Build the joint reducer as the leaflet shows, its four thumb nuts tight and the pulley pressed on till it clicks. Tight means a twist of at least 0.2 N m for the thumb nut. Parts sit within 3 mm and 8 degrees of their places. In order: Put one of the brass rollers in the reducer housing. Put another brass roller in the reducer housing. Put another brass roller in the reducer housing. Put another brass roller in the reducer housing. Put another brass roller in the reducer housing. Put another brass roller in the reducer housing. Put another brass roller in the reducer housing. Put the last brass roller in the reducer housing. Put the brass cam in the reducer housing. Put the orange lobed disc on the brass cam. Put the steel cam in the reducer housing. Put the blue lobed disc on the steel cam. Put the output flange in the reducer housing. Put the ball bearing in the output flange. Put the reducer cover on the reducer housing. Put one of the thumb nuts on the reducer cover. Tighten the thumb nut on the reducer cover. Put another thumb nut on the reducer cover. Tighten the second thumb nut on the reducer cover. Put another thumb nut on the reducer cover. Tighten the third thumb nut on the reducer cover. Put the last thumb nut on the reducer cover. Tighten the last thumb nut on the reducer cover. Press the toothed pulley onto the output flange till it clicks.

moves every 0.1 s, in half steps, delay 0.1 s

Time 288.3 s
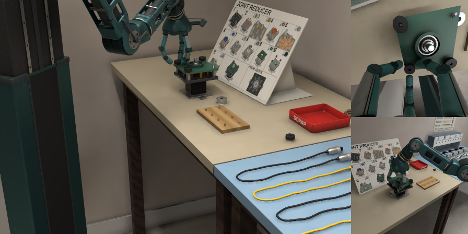C522 R499626695500600500471500404035t500475653i523513652m477513652e461589624

R500474500
R501472498
R515476481
R530480460500502500500
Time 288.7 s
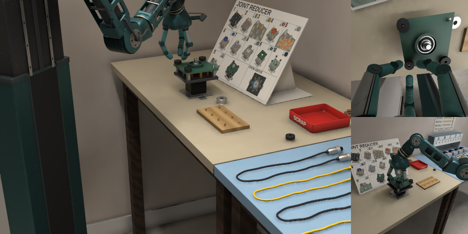C522 R499620694500600500473500404036t500474653i523513652m477513652e462588625

R546488439499506502500
R557492425499508502500
R563494417500510500500
R564494416498510499500
